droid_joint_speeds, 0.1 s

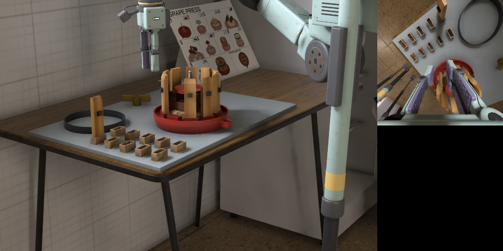R joints 18 111 -74 101 -66 101 19, 597 274 214, 0 -1 -100, 93 -36 0, 28. Torso joints 571. Camera -679 1269 554, 72 -63 -30, -66 -75 -1

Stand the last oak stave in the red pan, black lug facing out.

[-0.67, -0.08, -0.28, -0.72, -0.27, 0.07, -0.94, 0.77, 0.001]
